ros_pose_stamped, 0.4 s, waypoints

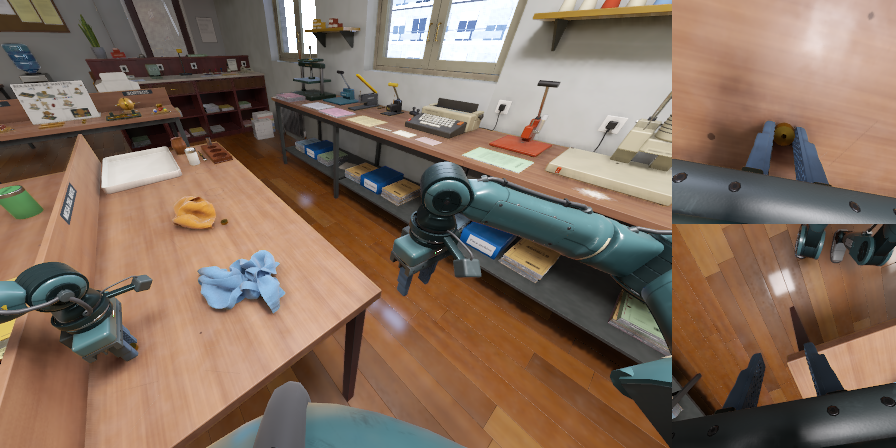R 369 -215 136, 0 0 -100, -33 94 0, 46. L 404 373 7, 0 0 -100, -88 -47 0, 22. Base. Head -10 38. Camera 114 -15 506, 78 -14 -62, -17 -99 0
right_pose: {position: {x: 0.3693, y: -0.2151, z: 0.1363}, orientation: {x: 0.169, y: -0.986, z: 0.002, w: 0.002}}
right_gripper: {position: 0.0465}
left_pose: {position: {x: 0.4036, y: 0.3734, z: 0.0067}, orientation: {x: -0.856, y: 0.517, z: -0.001, w: 0.001}}
left_gripper: {position: 0.0224}
base: {forward: 0.0000, left: 0.0000, turn_left: 0.000}
head: {pan: -0.172, tilt: 0.665}

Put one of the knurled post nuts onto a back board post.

right_pose: {position: {x: 0.3695, y: -0.2152, z: 0.1365}, orientation: {x: 0.169, y: -0.986, z: 0.002, w: 0.002}}
left_pose: {position: {x: 0.4020, y: 0.3609, z: 0.0572}, orientation: {x: -0.872, y: 0.490, z: 0.002, w: 0.000}}
left_gripper: {position: 0.0000}
